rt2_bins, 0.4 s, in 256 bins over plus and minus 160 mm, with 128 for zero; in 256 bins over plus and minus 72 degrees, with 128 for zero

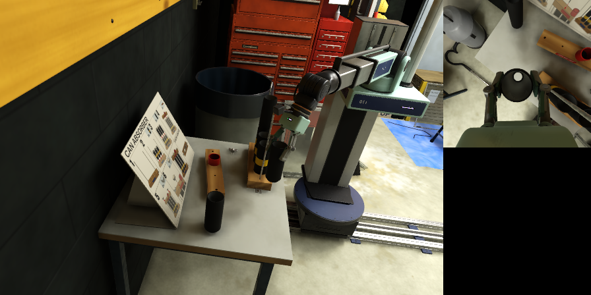R 709 -495 215, 36 -33 -87, -75 -65 -6, 50. Camera 1521 -625 731, -84 -5 -54, -12 99 9

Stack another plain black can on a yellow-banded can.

0 79 144 165 129 127 131 147
